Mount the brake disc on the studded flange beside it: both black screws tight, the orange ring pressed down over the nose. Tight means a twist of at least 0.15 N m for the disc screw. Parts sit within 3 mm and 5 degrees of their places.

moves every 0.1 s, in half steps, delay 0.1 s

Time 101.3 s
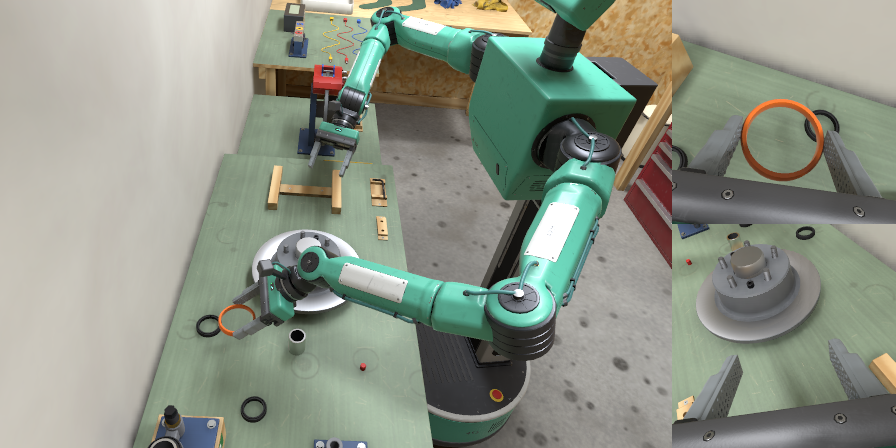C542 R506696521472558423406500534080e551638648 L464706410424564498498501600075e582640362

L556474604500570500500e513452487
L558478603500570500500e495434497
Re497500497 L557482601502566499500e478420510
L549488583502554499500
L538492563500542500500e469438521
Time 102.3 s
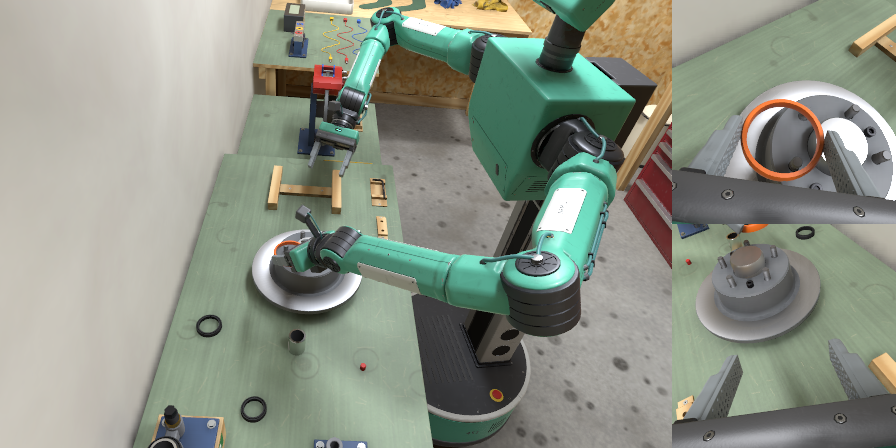C542 R506696521472558423406500534080e551638648 L489700452457565563582500557075e580631362

L543506557503542501500
L527506537500528500500
L518506521500516500500
L510502509500508500500
hold
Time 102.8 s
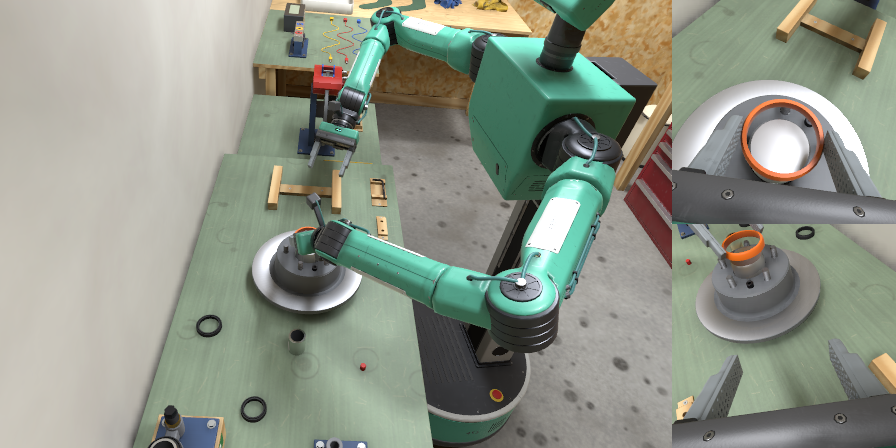C542 R506696521472558423406500534080e551638648 L498702463476564573595499532075e578638364

hold
R502498499
hold
hold
L502500499
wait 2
L501498497
L501502496
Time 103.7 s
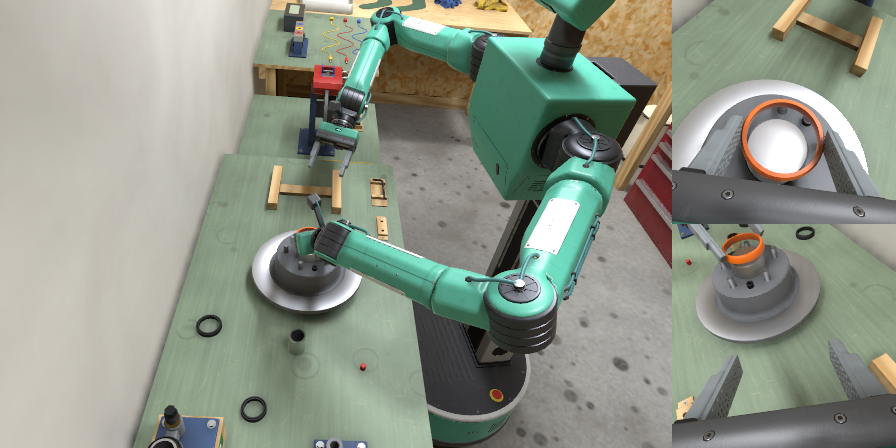C542 R506696521472558423406500534080e551638648 L497702463476564573595499531075e578638364

L499506492
L502512493
L503518497
L503522501
L503524501
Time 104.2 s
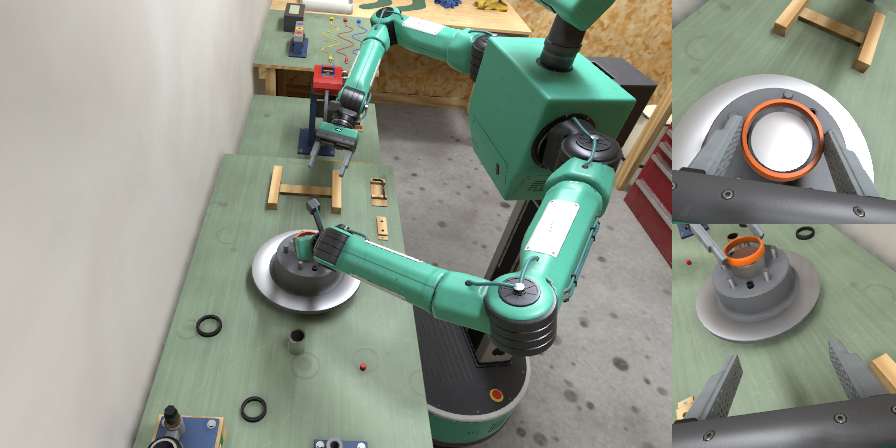C542 R506696521472558423406500534080e551638648 L497706462476564573595499531075e578640364

L503524501
L502522499
L502520499
L502520499
L502518499
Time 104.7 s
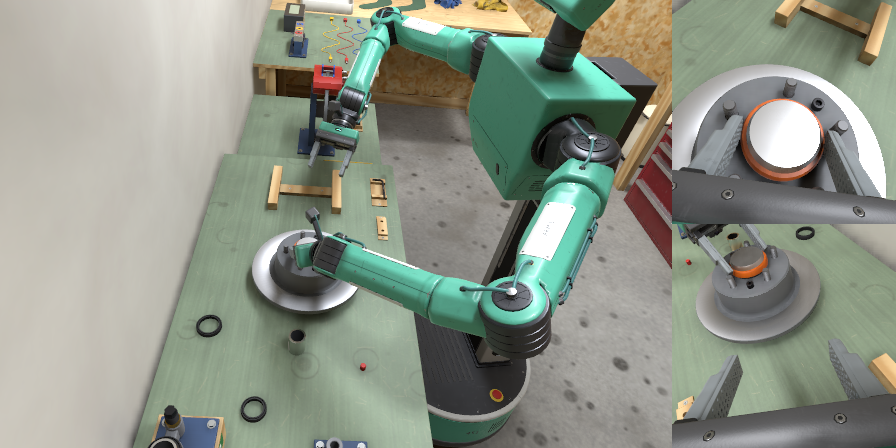C542 R506696521472558423406500534080e551638648 L497712462476564573595499531075e577644365

L502524499
L502532499
L501538497
L501538497
L501536497493498498500
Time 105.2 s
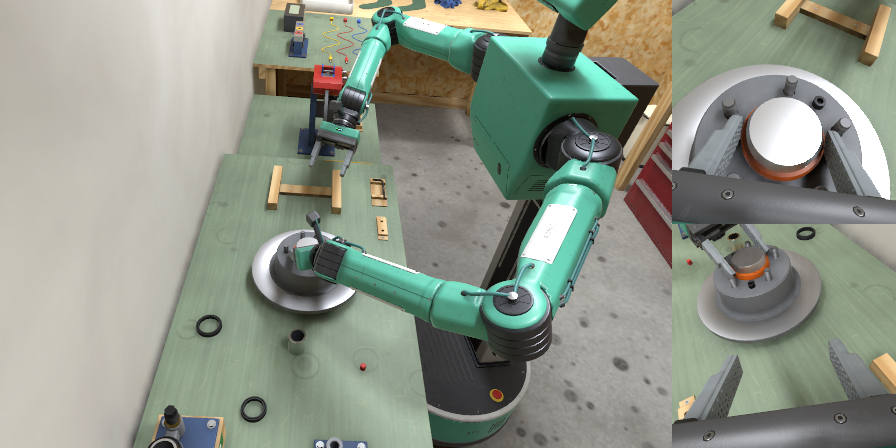C542 R506695521472558423406500534080e550638648 L497712462476562575595500531075e578646365

L501528497
L502516499
L502504499
L502494499
L502492499
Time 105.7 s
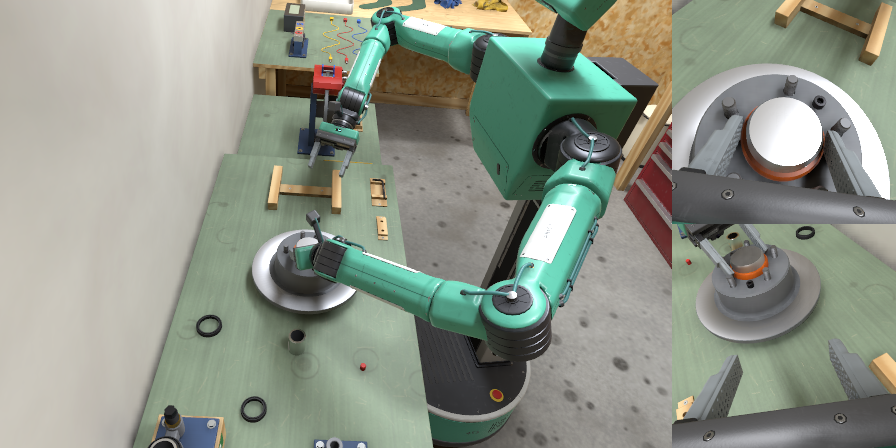C542 R506696521472558423406500534080e551638648 L497712462476564573595500531075e578644365

hold
hold
hold
L503498501500500500500
hold
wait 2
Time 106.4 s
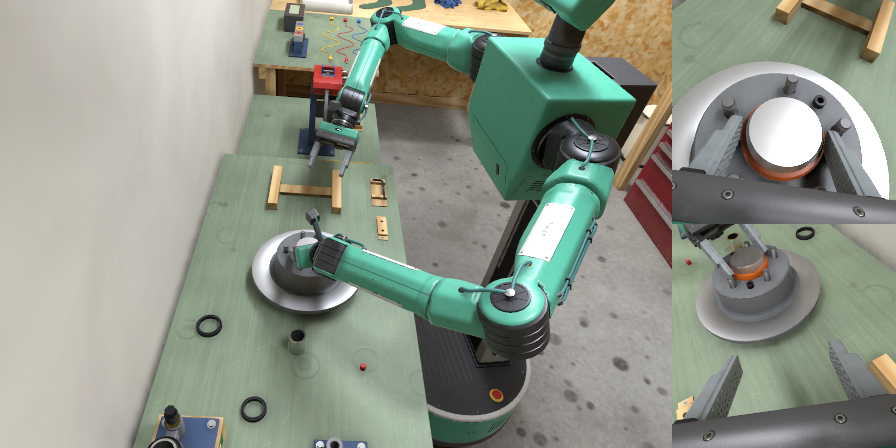C542 R506696521472558423406500534080e551638648 L497712462476565573595500531075e577644365

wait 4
L503498501500500500510
L503498501500500500506
hold
L502492499
L501480497
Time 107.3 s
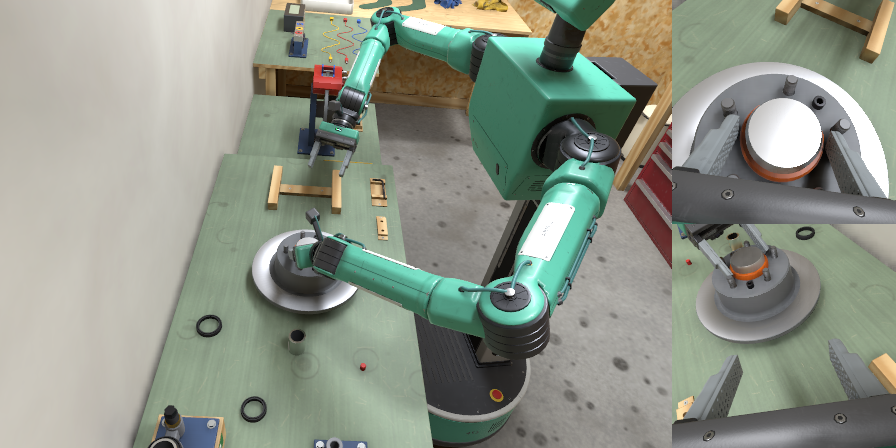C542 R506696521472558423406500534080e551638648 L497712462476565573595499531081e577644365

L504464492501500502500
L508448485501500502529
L511432471503500501500
L515414457504500501500
L523408442507500502500
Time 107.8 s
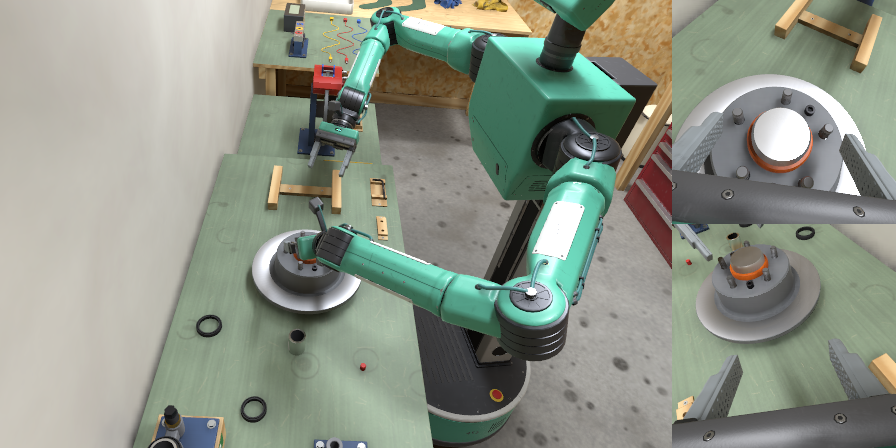C542 R506696521472558423406500534080e551638648 L499697456476563574595500532110e584638360

L527402430509500503500e568474464
L528410427511500502500e568478469
L524420433512502504500
L519440449508502504500
L514460466505500503500
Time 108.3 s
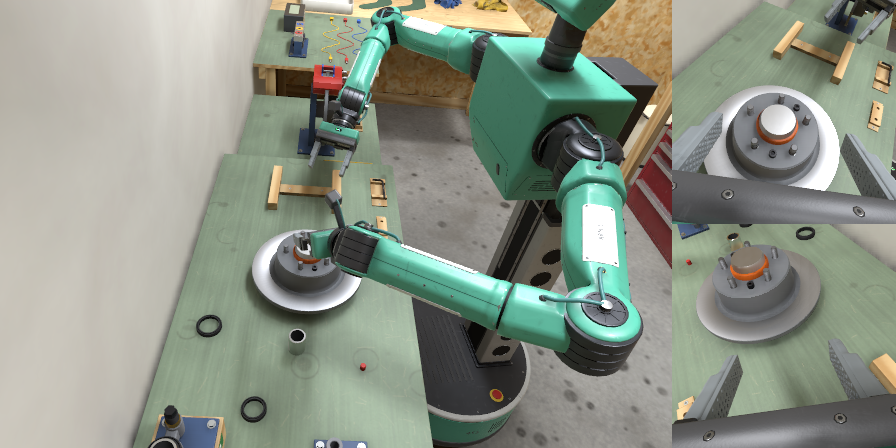C542 R506696521472558423406500534080e551638648 L505675439474556579595500531110e602633352

L507476483504500501500
L504490494
hold
hold
hold
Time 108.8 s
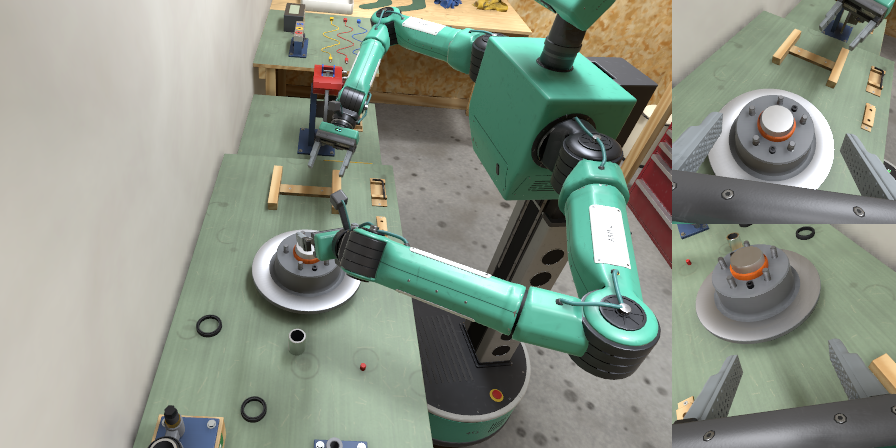C542 R506696521472558423406500534080e551638648 L506672437474554580595500531110e604632352

hold
hold
hold
hold
hold
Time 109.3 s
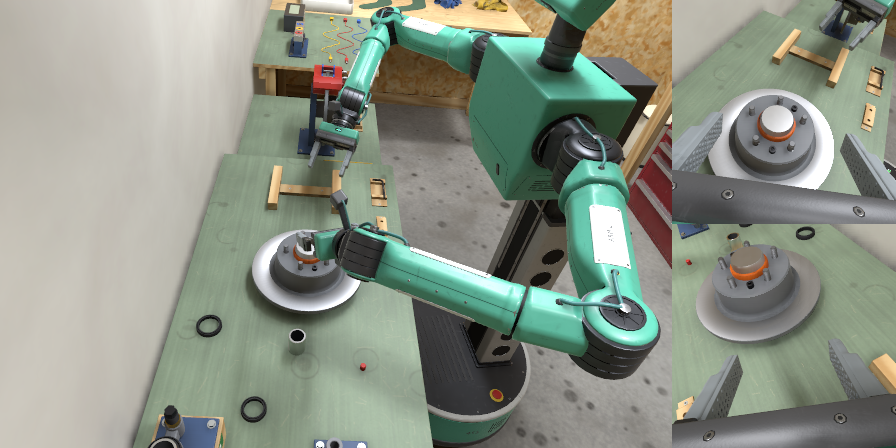C542 R506696521472558423406500534080e551638648 L506672437474554580595500531110e604632352

done
